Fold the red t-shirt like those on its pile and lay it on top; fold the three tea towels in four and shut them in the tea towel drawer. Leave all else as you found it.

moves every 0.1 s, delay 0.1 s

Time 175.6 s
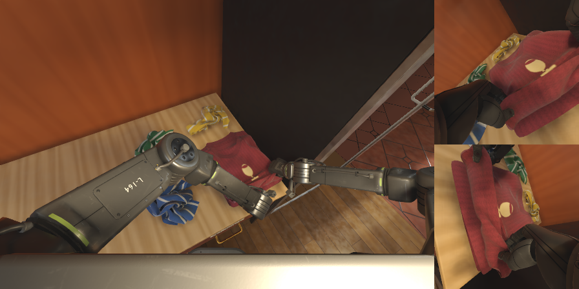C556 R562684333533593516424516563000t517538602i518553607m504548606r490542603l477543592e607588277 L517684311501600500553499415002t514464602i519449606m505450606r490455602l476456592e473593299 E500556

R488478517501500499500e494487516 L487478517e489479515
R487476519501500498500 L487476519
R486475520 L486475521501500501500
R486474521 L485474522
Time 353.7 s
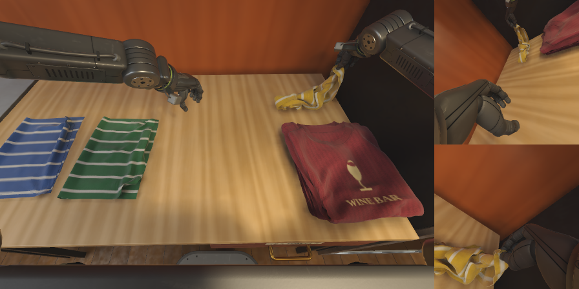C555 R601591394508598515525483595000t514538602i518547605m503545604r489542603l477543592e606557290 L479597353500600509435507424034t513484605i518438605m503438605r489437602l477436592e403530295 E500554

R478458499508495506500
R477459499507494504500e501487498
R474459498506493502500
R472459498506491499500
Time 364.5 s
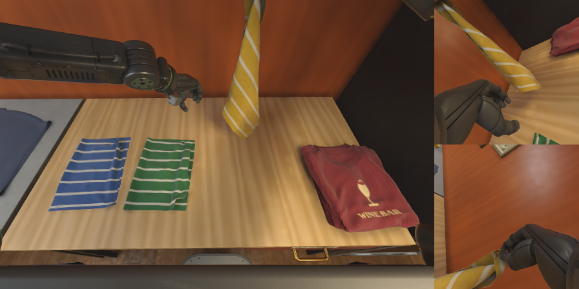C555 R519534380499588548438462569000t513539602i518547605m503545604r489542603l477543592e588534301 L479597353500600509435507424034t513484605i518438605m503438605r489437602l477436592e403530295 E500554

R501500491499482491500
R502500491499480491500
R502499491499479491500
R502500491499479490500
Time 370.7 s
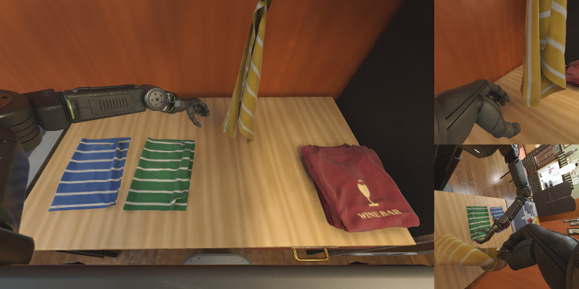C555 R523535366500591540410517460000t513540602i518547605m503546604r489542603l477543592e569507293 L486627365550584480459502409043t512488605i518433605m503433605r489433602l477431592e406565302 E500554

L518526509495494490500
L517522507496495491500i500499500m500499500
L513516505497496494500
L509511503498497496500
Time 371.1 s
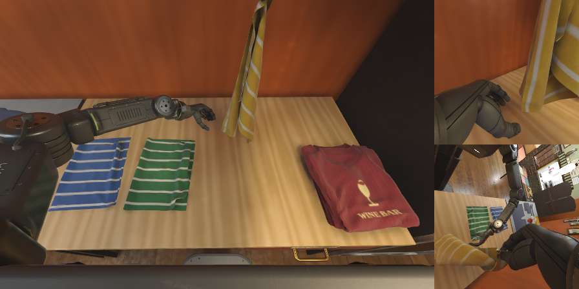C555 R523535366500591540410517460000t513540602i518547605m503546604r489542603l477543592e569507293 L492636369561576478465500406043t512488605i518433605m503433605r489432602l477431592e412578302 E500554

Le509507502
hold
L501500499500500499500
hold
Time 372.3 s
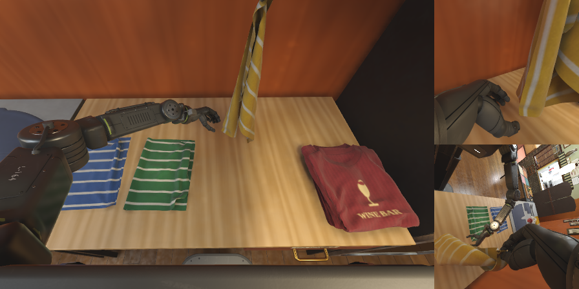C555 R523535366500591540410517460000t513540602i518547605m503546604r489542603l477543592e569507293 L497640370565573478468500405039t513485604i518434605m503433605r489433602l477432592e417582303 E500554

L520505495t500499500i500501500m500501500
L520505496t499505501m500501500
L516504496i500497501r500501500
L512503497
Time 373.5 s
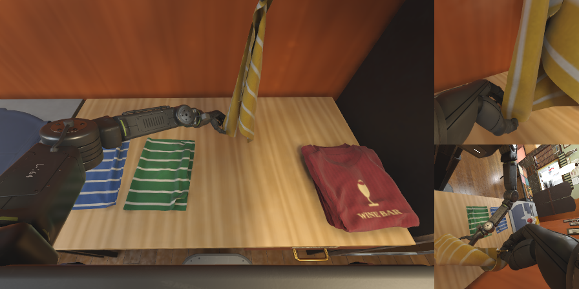C555 R523535366500591540410517460000t513540602i518547605m503546604r489542603l477543592e569507293 L506643369565573478468500405025t513477603i518441605m503438605r489439602l477437592e424583305 E500554

Lt499507502i500499501m500501501r500502500l500501500
Lt500498500i500502500m500501500r500503500l500502500
Lt499506501i500498500m500502500
Lt500501501i500502500m500503500r500503500l500502500
Lt500500501m500501500r500503500l500504500
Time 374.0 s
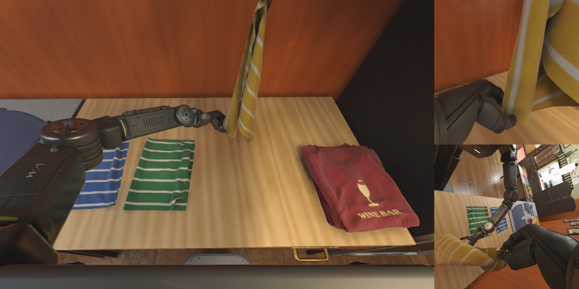C555 R523535366500591540410517460000t513540602i518547605m503546604r489542603l477543592e569507293 L506643369565573478468500405020t513475603i518444605m504441605r489442602l477439592e424583305 E500554

Lt502484496i500509498m500503499
Lt500498500i500501500m500501500
Lt501488496i500506498m500505499r500504500l500504500
Lt499505502i500498501m500501501r500502500l500503500
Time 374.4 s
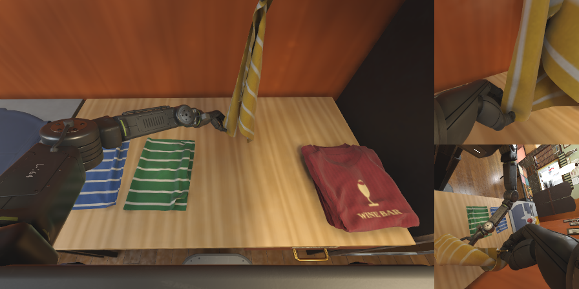C555 R523535366500591540410517460000t513540602i518547605m503546604r489542603l477543592e569507293 L506643369565573478468500405008t514468602i518449604m504444605r489445602l477443592e424583305 E500554

Lt499503501r500504500l500503500
Lt501490496i499506498m500503499r500504500l500503500
Lt500502501i500500501m500502500r500502500l500503500
Lt500502502i500502501m500505500r500502500
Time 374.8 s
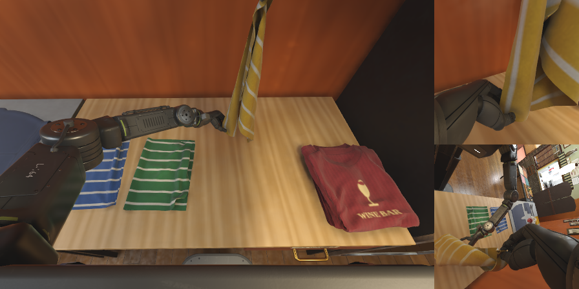C555 R523535366500591540410517460000t513540602i518547605m503546604r489542603l477543592e569507293 L506643369565573478468500405007t513468603i517450604m504446605r489449602l477447592e424583305 E500554

hold
Lt500493497i500505498m500502499r500504500l500504500
Lt502477490i499513495m500506498r500505500l500505500
Lt500497500i500504500m500504500l500505500
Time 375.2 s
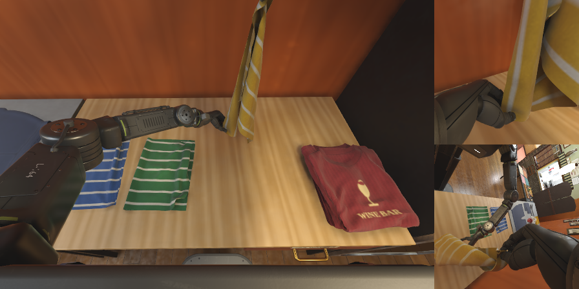C555 R523535366500591540410517460000t513540602i518547605m503546604r489542603l477543592e569507293 L506643369565573478468500405004t513468604i517452605m504451605r489451602l477450592e424583305 E500554

Lt500507502i500497501m500503501r500505500l500506500
Lm500503501r500505500l500506500
Lm500504500r500506500l501505499
Lm500505500l501503499
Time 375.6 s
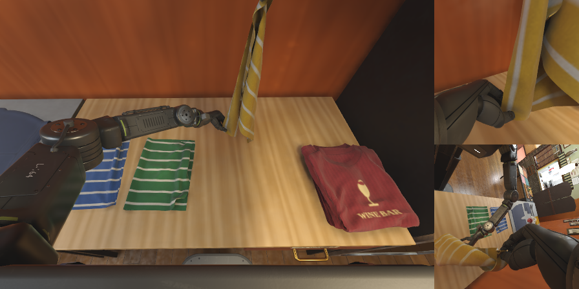C555 R523535366500591540410517460000t513540602i518547605m503546604r489542603l477543592e569507293 L506643369565573478468500405003t513469604i517452605m503455605r489458602l476457592e424583305 E500554

Lm500505500
Lm500505500
Lt502483494i500509497m500503498r500498500l500498500
Lt504468484i499517493m501506495r500499500
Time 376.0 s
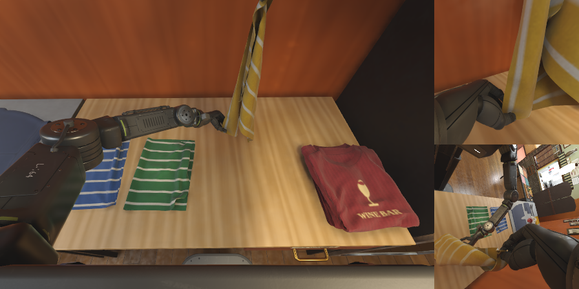C555 R523535366500591540410517460000t513540602i518547605m503546604r489542603l477543592e569507293 L506643369565573478468500405002t513471604i517451605m503461605r489462602l477460591e424583305 E500554

Lt506461474i499522489m501510493l500499500
hold
Lt505466476m500511493
Lr500501500l500501500
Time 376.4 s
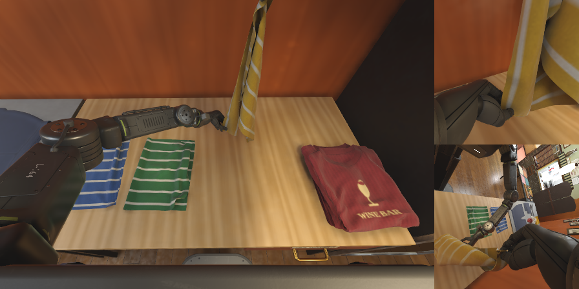C555 R523535366500591540410517460000t513540602i518547605m503546604r489542603l477543592e569507293 L506643369565573478468500405000t514461602i517454604m504462604r489461602l477459591e424583305 E500554

Li499522489m501509495l500502500
hold
Lt505470478
Li499523488
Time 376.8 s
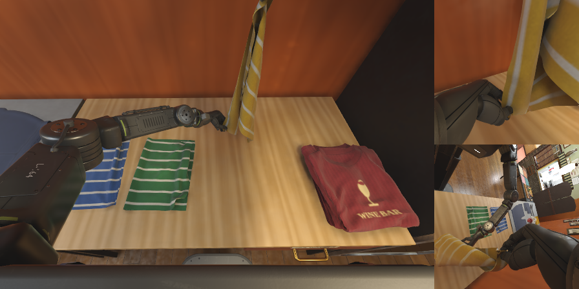C555 R523535366500591540410517460000t513540602i518547605m503546604r489542603l477543592e569507293 L506643369565573478468500405000t514459601i517453605m504465602r489461602l477460591e424583305 E500554

hold
hold
Lt505469477
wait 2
Li498524487m501507495
hold
R502499498500501500500 L499498499501500500500
R503499499 L497497499501500501500
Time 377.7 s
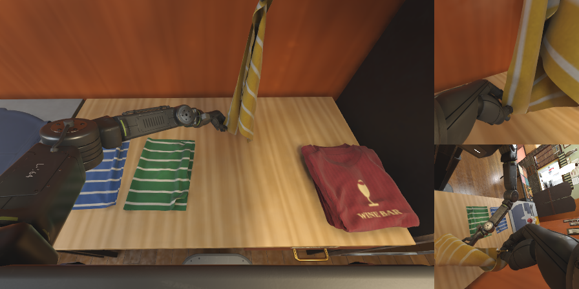C555 R523535366500591540410517460000t513540602i518547605m503546604r489542603l477543592e569507293 L506643369565573478468500405000t515458601i519453605m504467602r489461602l477461591e424583305 E500554

R506498499500503501500 L495496499m501506497
R509498500500504502500 L494494499501500502500i497524488
R513498501499506502500 L491492500502500502500e495488503
R517499501499507503500e512507501 L489489501503500502500i497525487e493487502
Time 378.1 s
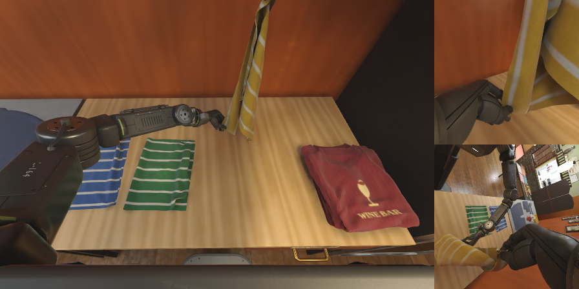C555 R525535366500592540409516463000t513540602i518547605m503546604r489542603l477543592e570507293 L505642369563574478467500405000t515458601i519453605m504468602r489461602l477461591e423582305 E500554

R520499502499509503500e517509501 L487487502503500503500
R523500502500511504500e521510500 L485484502503500503500
R527501503500513505500e524511499 L483481502503500504500
R530502504499514505500e525513498 L481479502504500504500
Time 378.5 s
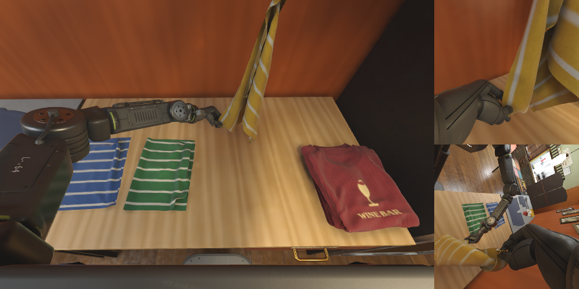C555 R531535368501592539405512472000t513540602i518547605m503546604r489542603l477543592e575508292 L501638370561577481467502405000t515458601i518453605m504468602r489461602l477461591e420576306 E500554

R531503504499516506500e526514498 L480476503505500505500
R532505505499517506500e527515497 L480474503505500505500
R532507505499517506500e526516496 L480474504505500505500
R532509505499517506500e525516495 L481473504505500505500
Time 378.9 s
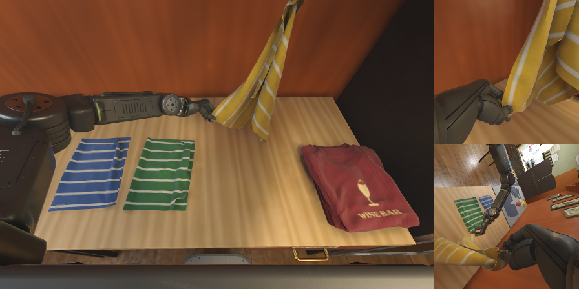C555 R541536370501592538401506489000t513540602i518547605m503546604r489542603l477543592e584512290 L494631372557581485467506406000t515458601i518453605m504468602r489461602l477461591e415568306 E500554

R531511505499517506500e524515494 L482474503505500505500
R530512505499517506500e523516494 L482474503505501505500
R529513505499517506500e521516495 L482474503504501505500
R528516505499517506500 L483474503504500505500
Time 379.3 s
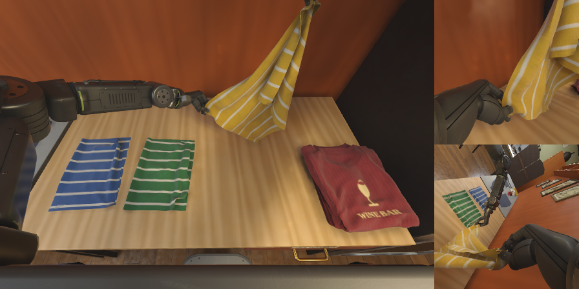C555 R551540372502593536400499508000t513540602i518547605m503546604r489542603l477543592e593517288 L488623373553584489467509406000t515458601i518453605m504468602r489461602l477461591e411559306 E500554

R528517505499517506500 L484475504505500505500
R527519505499517506500 L485475503505500505500
R526522505500517507500e519518493 L486476503505500506500
R525524505500517507500e518518493 L486476503505500506500
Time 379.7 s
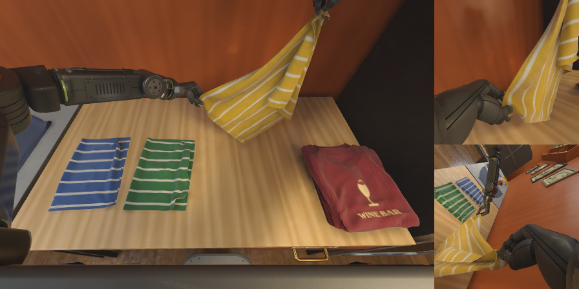C555 R560546374502594535404492526000t513540602i518548605m503546604r489542603l477543592e600521285 L483615375548588494466512407000t515458601i518453605m504468602r489461602l477461591e409553304 E500554

R524526505499517506500e516517493 L488476503505500505500
R523527505499517506500 L489476504505500505500
R521529505499518506500 L491476504505500505500
R520532505499518506500 L492477503505500505500
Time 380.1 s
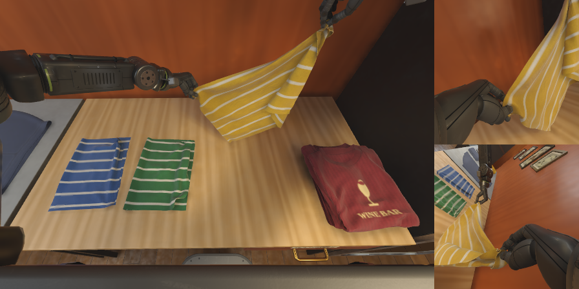C555 R568554376502594533411486544000t513540602i518548605m503546604r489542603l477543592e605526282 L479608377543590499465515407000t515458601i518453606m504468602r489461602l477461591e407546303 E500554

R519533505499517506500 L493478503505500505500
R517534505499517506500 L494478503505500505500
R516536505499517506500 L495479504505500506500
R514537505499517506500 L496479504505500506500t504470477
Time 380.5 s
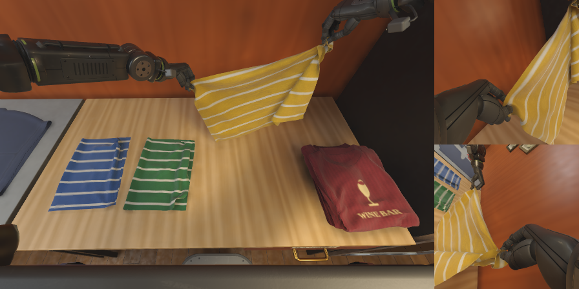C555 R574565378502595532423481561000t513540602i518548605m503546604r489542603l477543592e609531280 L476601379537593504464518408000t515458601i518453606m504468602r489461602l477461591e407540301 E500554

R513537504500516506500 L498480503505500505500
R511536504500516506500e505515501 L500481503505500505500
R509533503500514505500e504516502 L501483502504500504500e502496500
R507530503499513505500e502513503 L501484502504500504500
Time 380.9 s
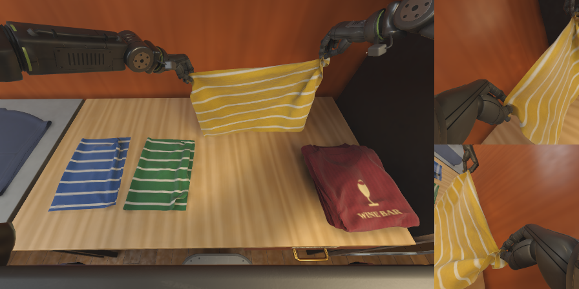C555 R578577380501595531436477574000t513540602i518548605m503545604r489542603l477543592e612535279 L476595381532594509463521410000t515457601i518453606m504468602r489461602l477461591e408535301 E500554

R505526503499511504500e501513504 L501487501503500503500
R503522502500510504500e500510505 L501489501503500503500
R502518502500508503500e500509503 L501490501
R502514501500506502500 L501492500
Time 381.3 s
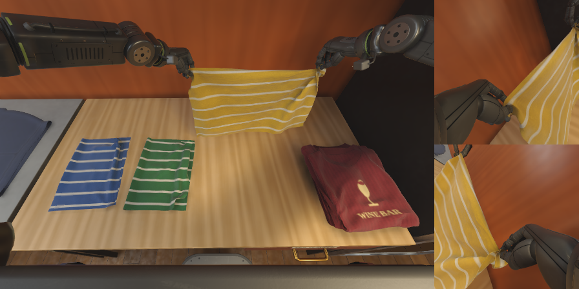C555 R580586382500596530447475581000t513540602i519548605m503545604r489542603l477543592e613539279 L476591382528595512462522410000t515457601i518453606m504468602r489461602l477461591e408534300 E500554

R501510500500504501500 L501494500501500501500
R500506499500503501500 L500496499
hold
L499499498501500500500
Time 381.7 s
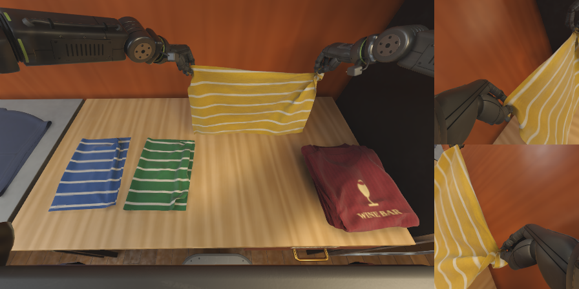C555 R581590382500596529451474583000t513540602i519548605m503545604r489542603l477543592e613541279 L477590382527595513462523410000t515457601i518452606m504468602r489461602l477461591e409533300 E500554

hold
hold
hold
hold
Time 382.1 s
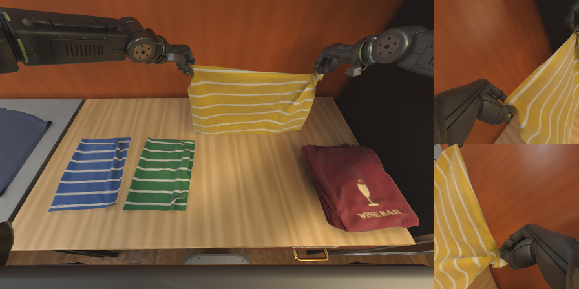C555 R581590382499596529452474584000t513540602i519548605m503545604r489542603l477543592e613541279 L477590382527595513462523411000t515457601i518452606m504468602r489461602l477461591e409532300 E500554

hold
hold
L499499498
hold
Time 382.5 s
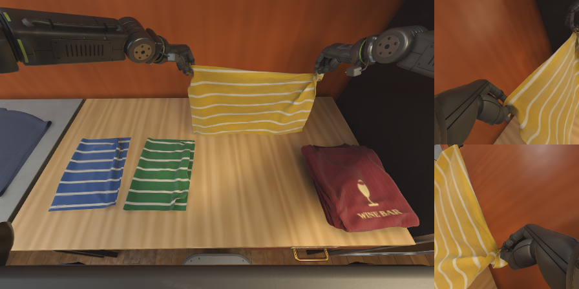C555 R581590382500596529452474584000t513540602i519548605m503545604r489542603l477543592e613541279 L477590382527595513462523411000t515457601i518452606m504468602r489461602l477461591e409532300 E500554

hold
hold
hold
hold
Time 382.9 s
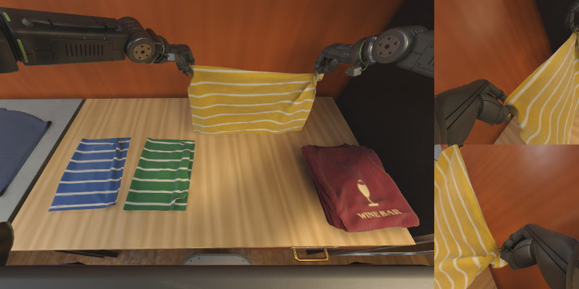C555 R581590382500596529452474584000t513540602i519548605m503545604r489542603l477543592e613541279 L477590382527595513462523411000t515457601i518452606m504468602r489461602l477461591e409532300 E500554

hold
hold
hold
hold
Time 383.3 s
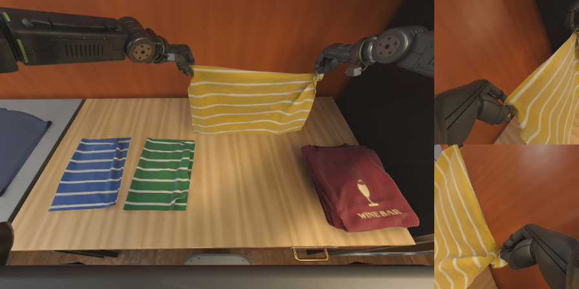C555 R581590382500596529452474584000t513540602i519548605m503545604r489542603l477543592e613541279 L477590382527595513462523411000t515457601i518452606m504468602r489461602l477461591e409532300 E500554

hold
hold
hold
hold
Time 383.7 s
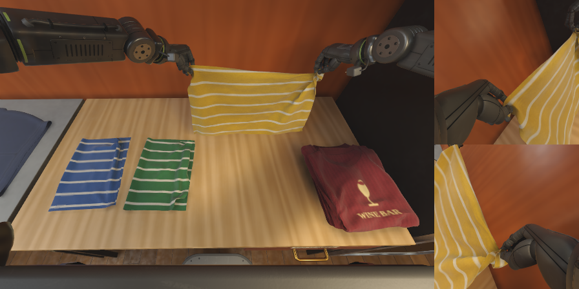C555 R581590382500596529452474584000t513540602i519548605m503545604r489542603l477543592e613541279 L477590382527595513462523411000t515457601i518452606m504468602r489461602l477461591e409532300 E500554

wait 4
L499500498
R499500498 L499501497
R499502497 L500503496
R499505496 L500505496e498509502
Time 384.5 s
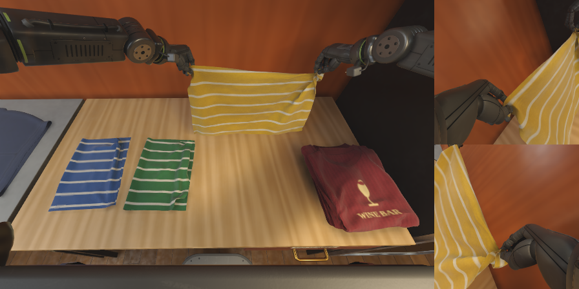C555 R581590382500596529452474584000t513540602i519548605m503545604r489542603l477543592e613541279 L477590382527595513462523411000t515457601i518452606m504468602r489461602l477461591e409532300 E500554

R500507495e502507500 L500507495e497512502
R499509493e503509499 L500509494e495513501
R499511492 L500511492e497511502
R498512490 L501513490500501499500e498509502
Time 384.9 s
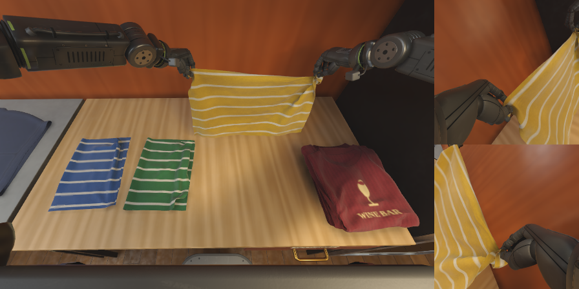C555 R581592381500596529452474584000t513540602i519548605m503545604r489542603l477543592e614542279 L477592381527595513462523411000t515457601i518452606m504468602r489461602l477461591e408535300 E500554

R499515489 L501516489e498507501
R499517487e504507496 L500518487
R498520485e506511493 L501520485
R498521483e507512491 L501521483499500500500
